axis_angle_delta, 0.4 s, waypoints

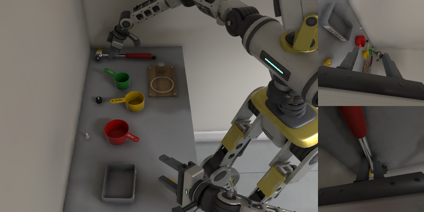R 358 -704 16, 36 -21 -91, 50 87 0, 11. L 499 51 195, 28 -92 -26, -21 -32 92, 60. Base. Camera 749 478 991, -33 -59 -73, -88 48 0

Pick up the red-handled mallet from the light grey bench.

right position: 0.0 0.1 1.7; rotation: 0.88 -0.27 0.39 0.4; gripper: 0.0
left position: 0.0 0.0 0.0; rotation: 0.92 0.18 -0.33 0.1
base: -0.1 0.0 0.0
